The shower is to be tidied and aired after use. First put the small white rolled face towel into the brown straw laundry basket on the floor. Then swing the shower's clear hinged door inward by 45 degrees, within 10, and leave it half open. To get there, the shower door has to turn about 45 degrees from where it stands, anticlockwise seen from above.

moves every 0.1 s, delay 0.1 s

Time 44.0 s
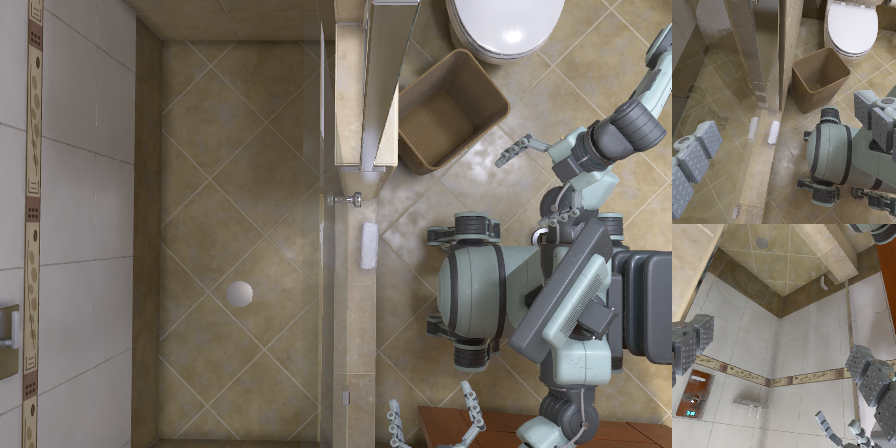C588 R571774266453582466558499419116e643783331 L530770179489567573593482531116e542806100

hold
R497506500500499498500 L499499506499500501500e501494501
R493515500499496496500 L498498515498500503500e502487502
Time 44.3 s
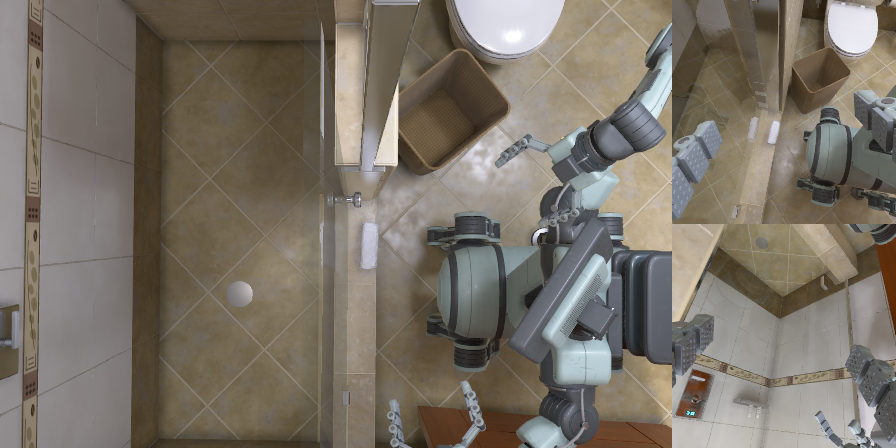C588 R571774266454582466558499419116e643783331 L530770179489567573593482531116e543806100

R488528500498493493500 L497497524497499504500e500483507
R484540499497490490500 L496497529495499505500
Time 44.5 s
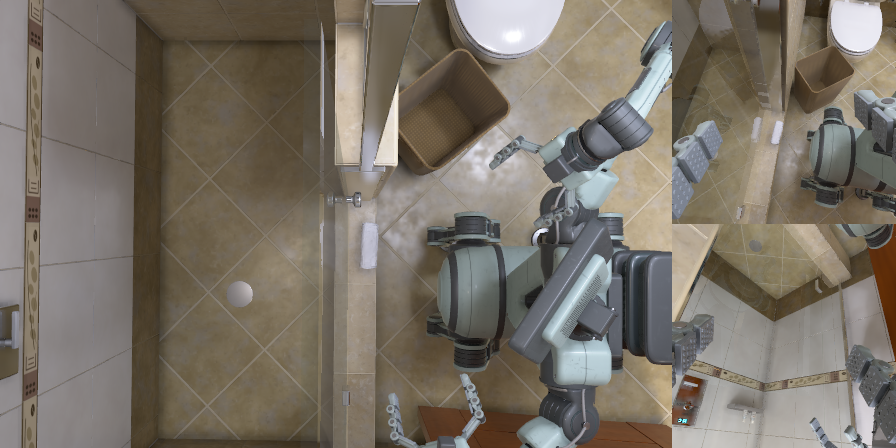C588 R570777266457583464560497420116e641784332 L530769182488568572594484531116e543803100

R482547498497489489500 L495496531495499506500
R483549499497489489500 L494495531496499506500
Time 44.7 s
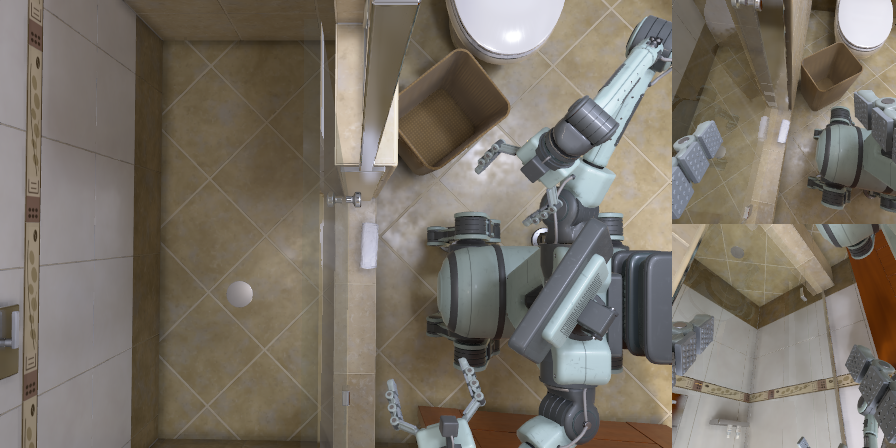C588 R565789266469585458567488427116e636787336 L529768190484571569594490532116e542799103

R486549498497489490500 L495494530496499506500
R487550497498490492469 L495494530495499506500
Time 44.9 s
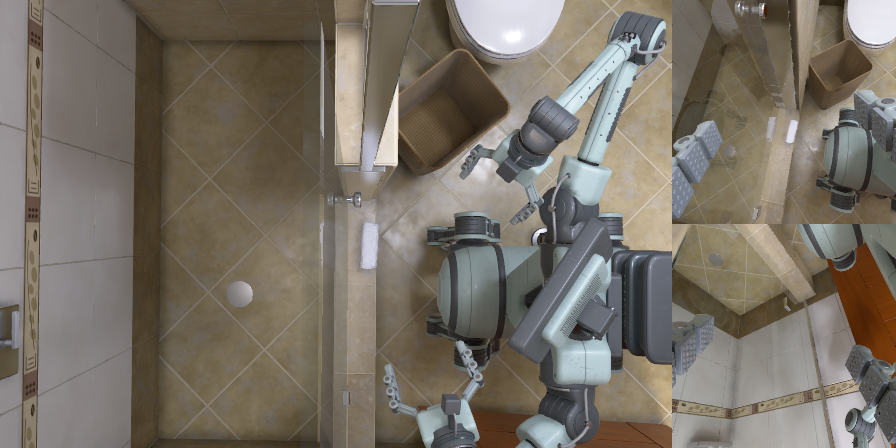C588 R561800265480586454572481433116e629792340 L528767197480572566594495533116e540795108

R489550497498491493500 L496495525496500506500
R490550497498491494500 L497497518498500504500
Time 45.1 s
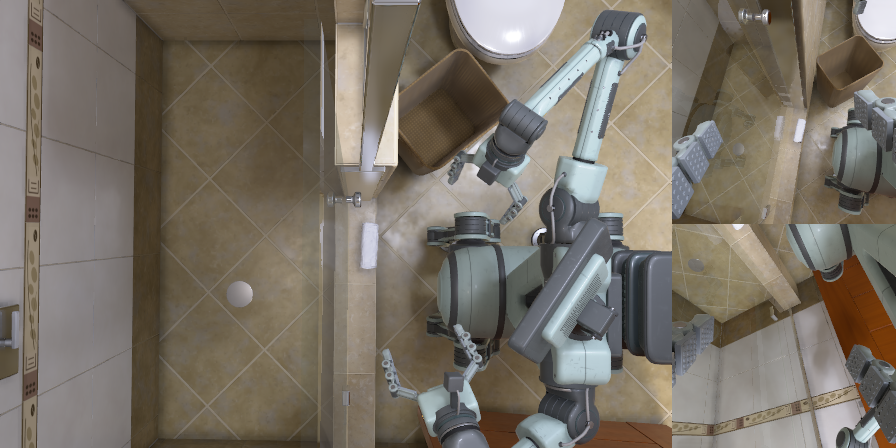C588 R559808265487587452575477438116e623797343 L527766202477574563594500534116e539790114

R491550496499491495500 L497498510499499502500
R491550496499491497500e479531507
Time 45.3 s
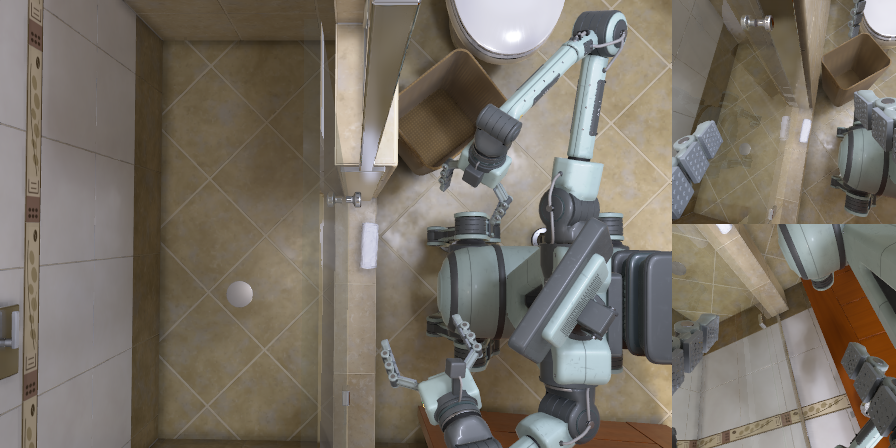C588 R556823264497586449578470445105e617804346 L526765207475575562594504534116e538788117

R492550496499492498500e492518504
R493551496500493499500e500505501
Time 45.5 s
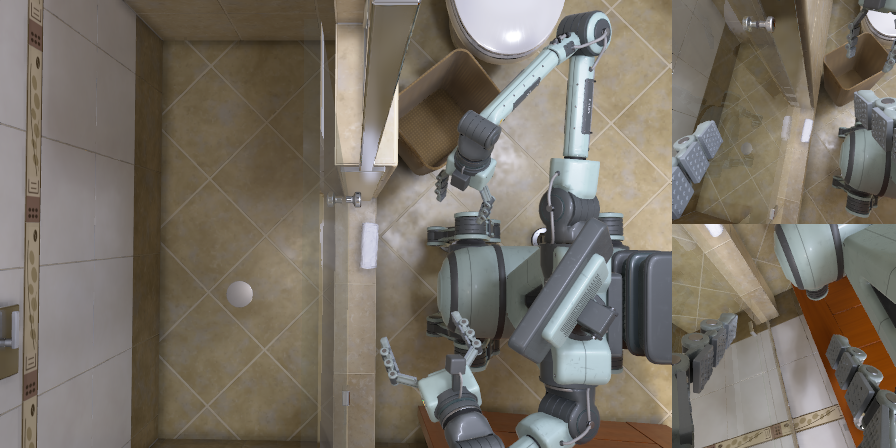C588 R555831263501586448580468450085e612811348 L526765208474575561594505534116e538787118

R493551496500494501500
R492551496500494502500
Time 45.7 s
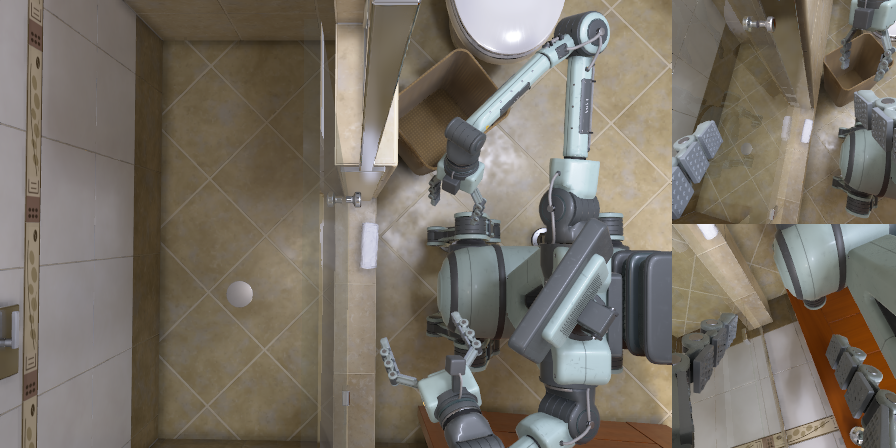C588 R553846262506585448583467456085e612813348 L526765208474574561594504534116e538787118

R492550496500494503500
R492550495500495504500
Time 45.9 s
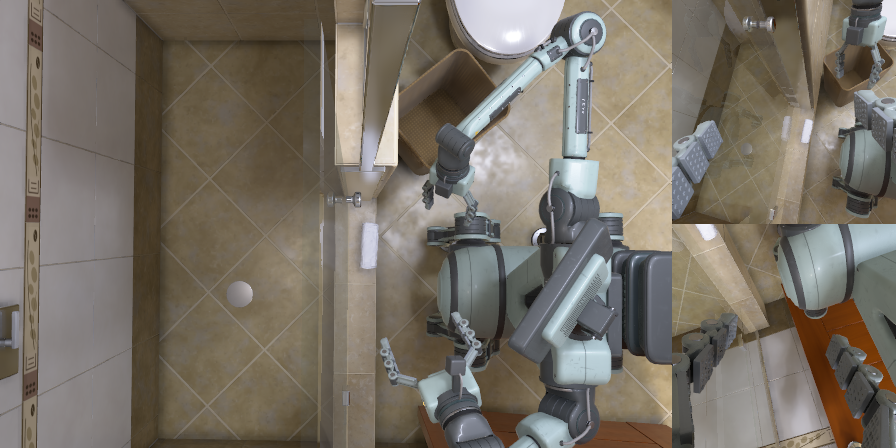C588 R552854261508585448585467460085e611815348 L526765208474574561594504534116e538787118

R491550495500495505500
R491550495500495506500
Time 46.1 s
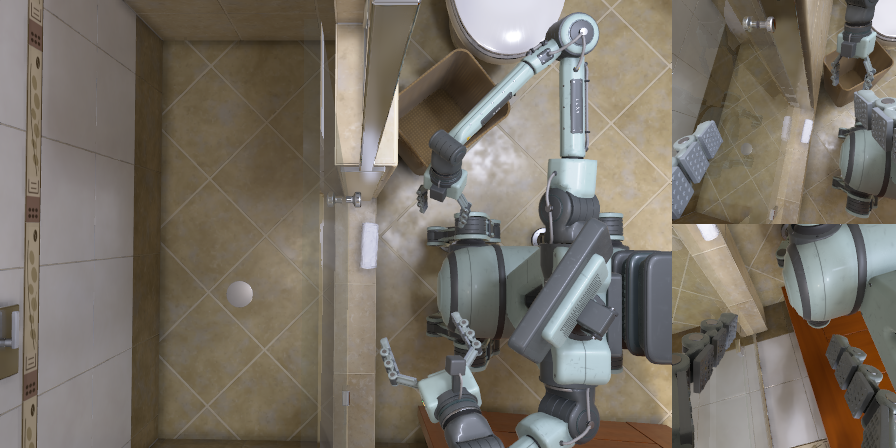C588 R549869260508585448589470465085e608817349 L526765208474574562594504534116e538787118

R490550495500496507500
R489550494500497509500
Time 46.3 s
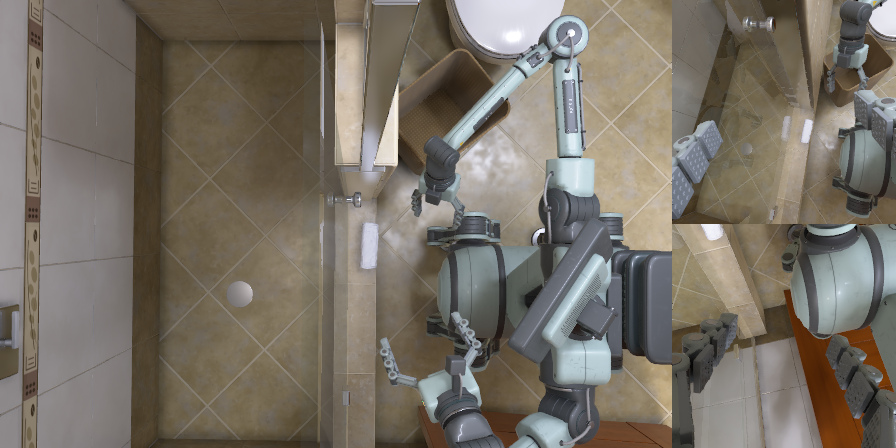C588 R547880258506585447591474469085e606822349 L526765208474574561594504534116e538787118

R487550494500497510500
R485549495500497510500
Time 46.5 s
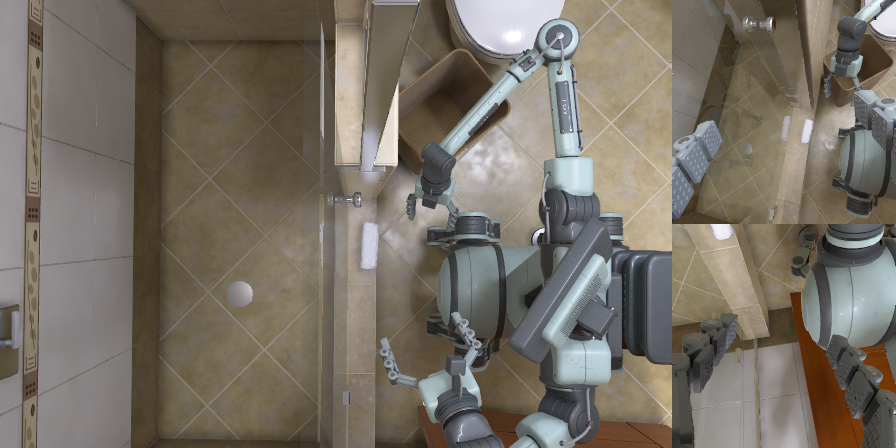C588 R545891257502585447594480472085e604828349 L526765208474574562594504534116e538787118

R484549495500498511500
R483549494500498512500
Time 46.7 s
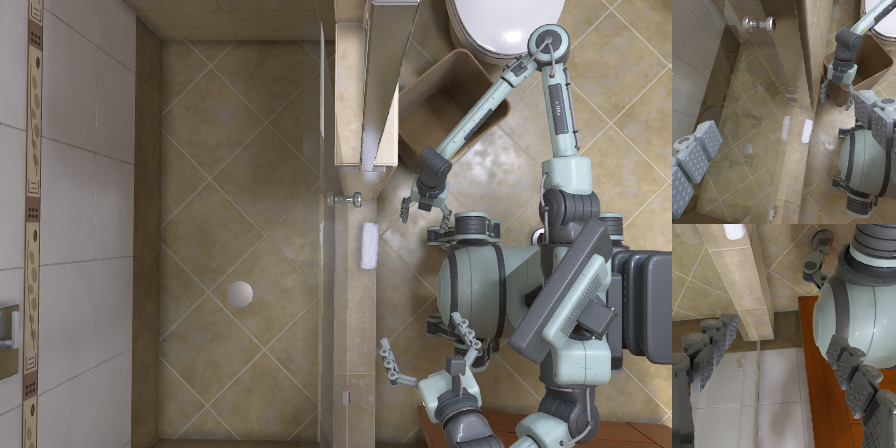C588 R542903255497585447596487474085e602835348 L526765208474574562594504534116e538787118

R482548494500499513500
R480548494500499513500
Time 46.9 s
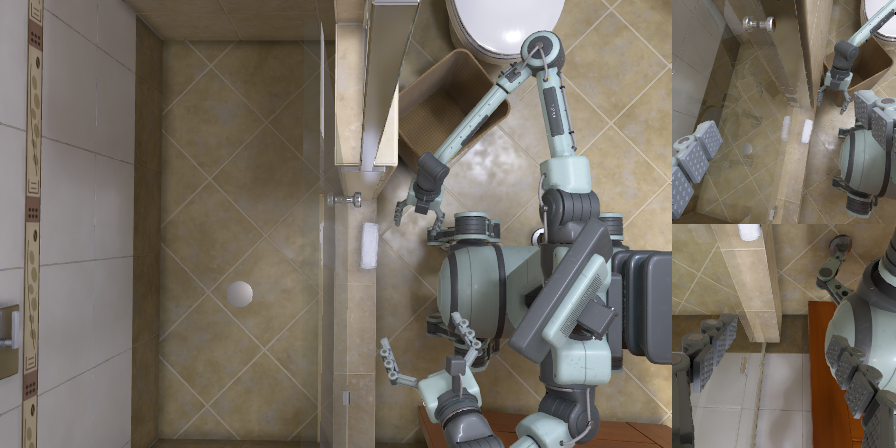C588 R538914254491584446597495476085e601842347 L526765208474574562594504534116e538787118

R478546494500499514500
R477545494500499515500
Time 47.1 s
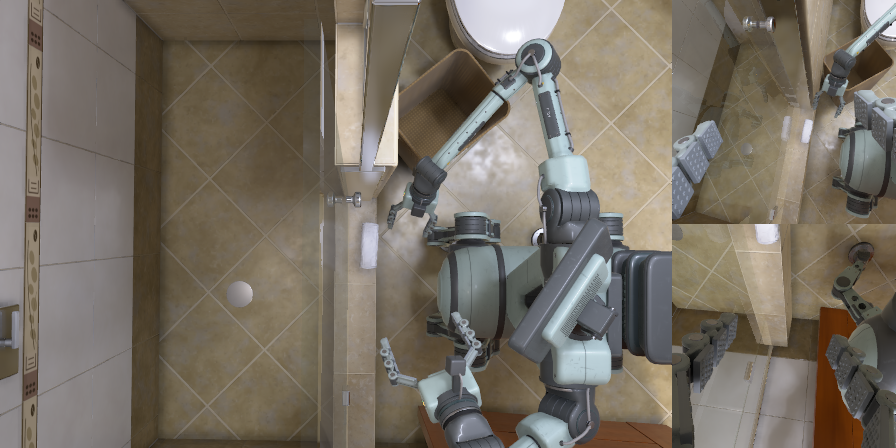C588 R533924252483582446597505477085e601850345 L526765208474574562594504534116e538787118

R477542496500499514500
R479536496500500513500
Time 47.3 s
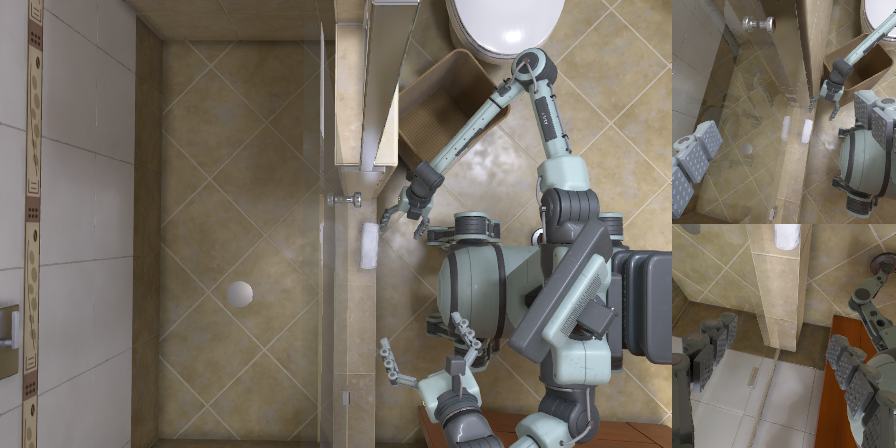C588 R530932251477580445597513478085e601857342 L526765208474574562594504534116e538787118

R483527497500500510500
R487518499500500507500
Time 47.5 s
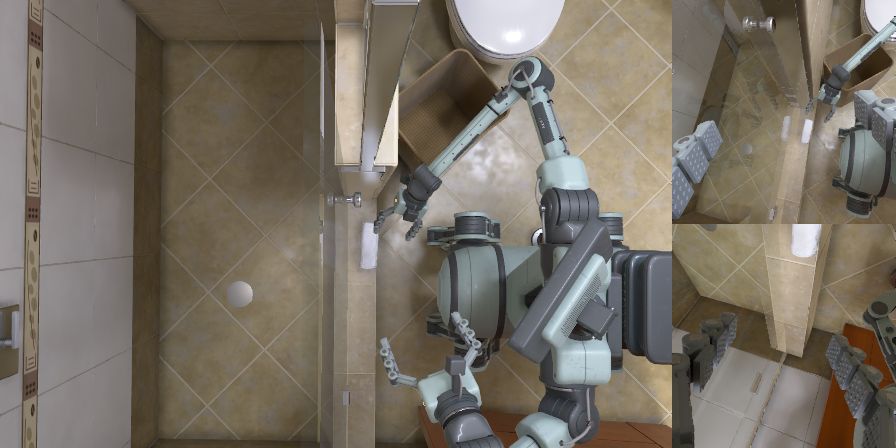C588 R524942249468577444595524479085e601864339 L526765208474574562594504534116e538787118

R491510501500501504500
R497504501500501502500
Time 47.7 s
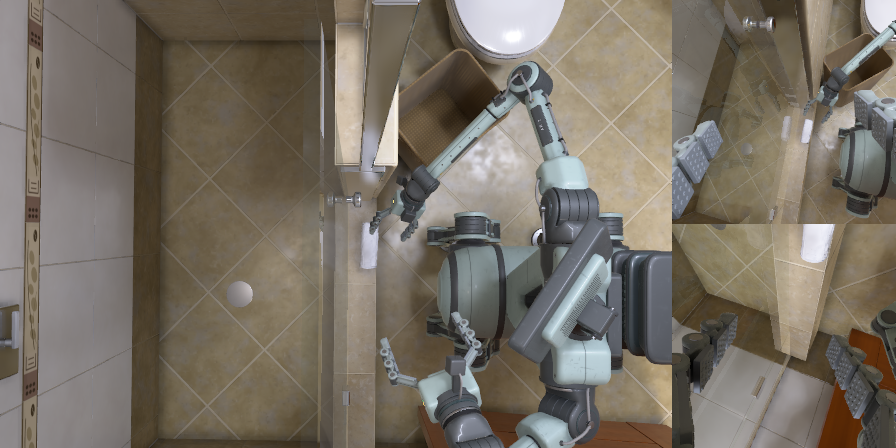C588 R522945249465575444594528479085e601868337 L526765208474574562594504534116e538787118

hold
R500499500
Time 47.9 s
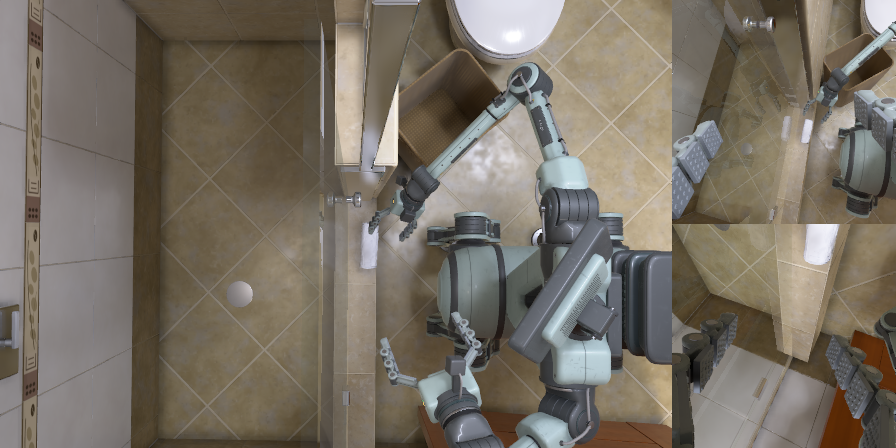C588 R521946249464575444593530479085e602868337 L526765208474574562594504534116e538787118

hold
R500502500 L500502500
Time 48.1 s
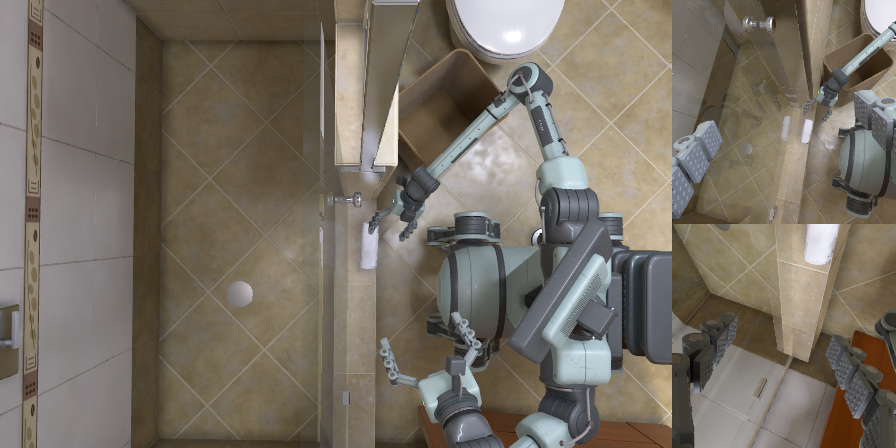C588 R521946249464575444593530479085e602868337 L526765208474574562594504534116e538787118

R500507500e498504501 L500507500e500507500
R500513500e498511501 L500513500e500513500
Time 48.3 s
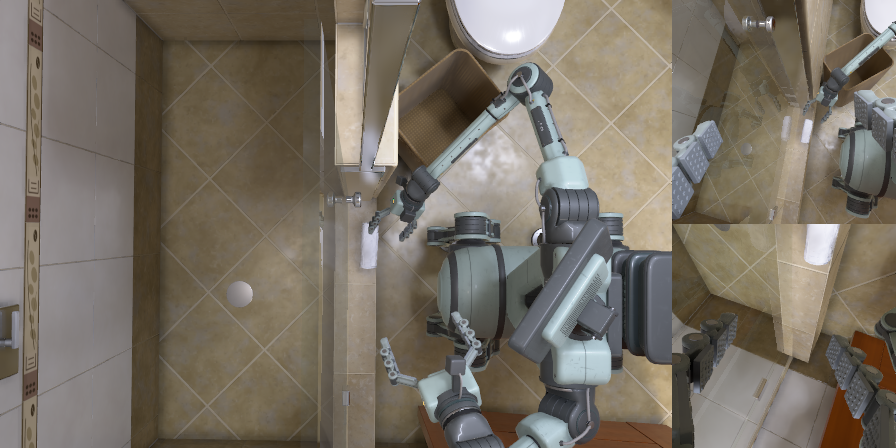C588 R521946249464575445593530479085e602869337 L526766208474574562594504534116e538787118

R500517501e500517500 L500518500e500518500
R500522500e500521499 L500522500e499521499
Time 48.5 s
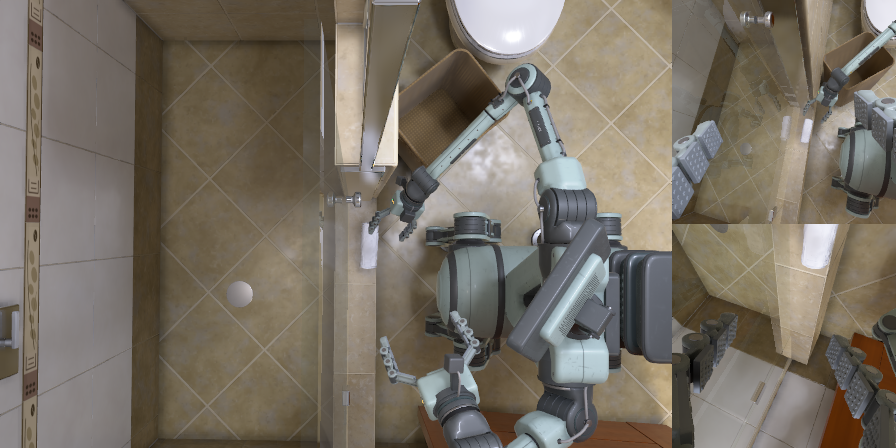C588 R521950249464575445593529479085e601871337 L526769208474574561594504534116e538790118

R500524500e500522499 L500524500e499523498
R499523500e500521499 L500523500e500522499
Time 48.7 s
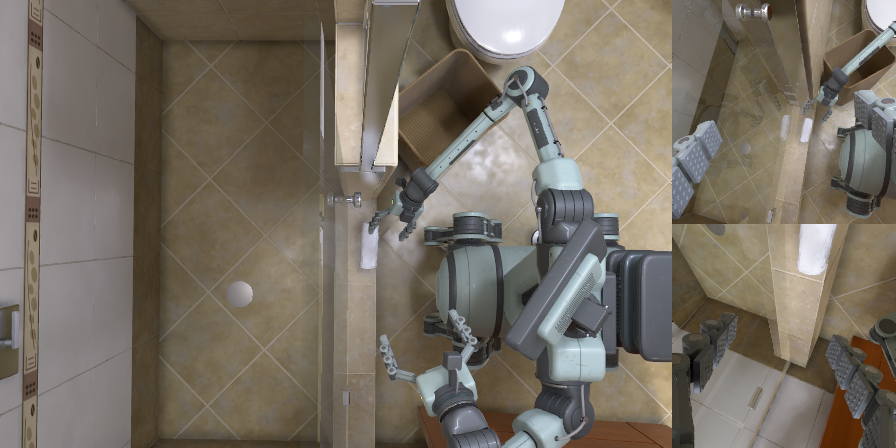C588 R522955249464575445593529479085e601876337 L526775208474574561594504534116e538795118

R500521500e500521500 L500521500e500520500
R500520500e500521500 L500520500e500520501
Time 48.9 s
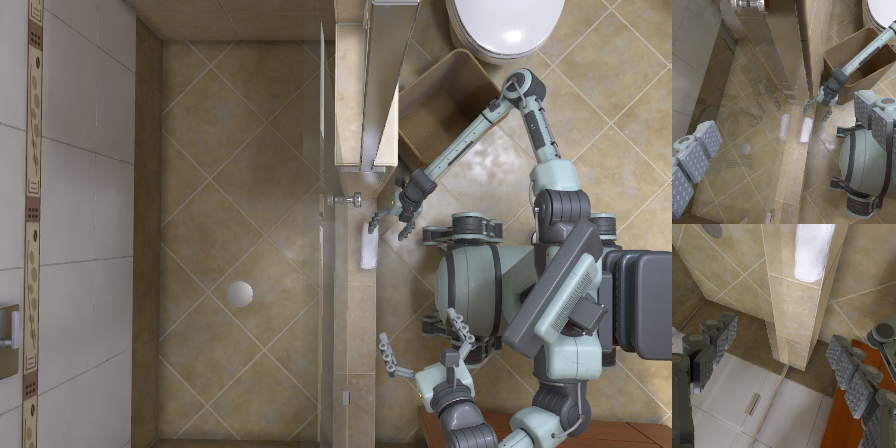C588 R521959249464575445593529479085e601880336 L526779208474574562594504534116e538800117

R500520500e500520500 L500520500e500520501
R500520500e500520500 L500520500e500520500
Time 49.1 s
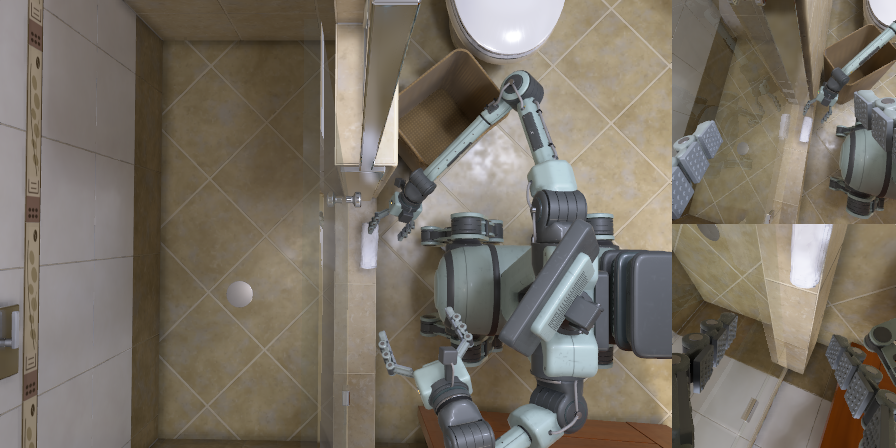C588 R521965249464575445593529479085e601885336 L526784208474574562594504534116e538805117

R500520500e500520500 L500520500e500520500
R500520500e500520500 L500520500e500520500
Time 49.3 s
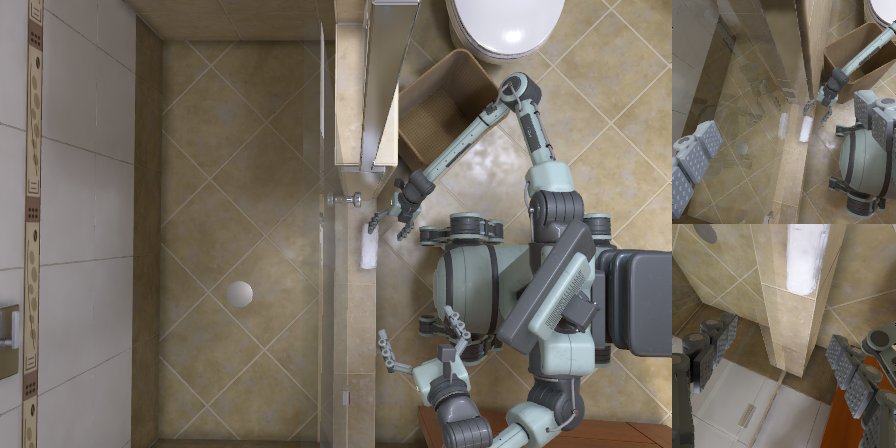C588 R521969249464575445593529479085e601890336 L526789208474574562594504534116e538809117

R500519500e500520500 L500519500e500519501
R500519500e500520500 L500519500e500520501
